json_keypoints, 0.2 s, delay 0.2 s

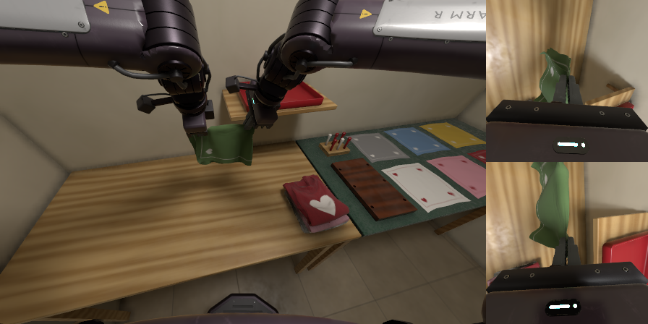R 561 -13 383, 40 32 -86, 86 19 47, 2. L 532 125 381, 46 10 -88, 86 19 47, 3. Base. Head 0 45. Camera 138 0 652, 70 0 -71, 0 -100 0
{"right": {"points": [512.9, -51.5, 486.5, 551.6, -15.5, 378.2, 570.7, -11.4, 388.7]}, "left": {"points": [477.0, 112.3, 487.3, 542.1, 126.9, 386.9, 522.0, 122.6, 375.9]}, "base": [0.0, 0.0, 0.000], "head": [0.001, 0.787]}

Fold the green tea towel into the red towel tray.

{"right": {"points": [512.3, -51.8, 531.4, 551.9, -15.6, 423.5, 569.6, -11.8, 433.3]}, "left": {"points": [476.4, 112.3, 531.8, 540.2, 126.7, 430.7, 523.0, 122.9, 421.3]}, "base": [0.0, -0.1, 0.000]}
